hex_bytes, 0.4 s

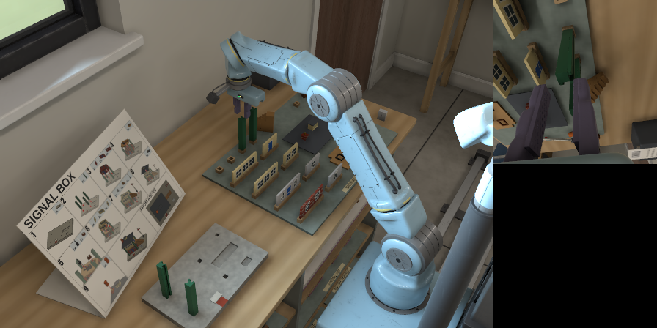R -26 897 1201, 0 100 0, -80 0 60, 24. Base. Camera 1062, 0 68 73, 100 0 0

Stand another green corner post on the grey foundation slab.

7FC802A29812819800ABF800800800
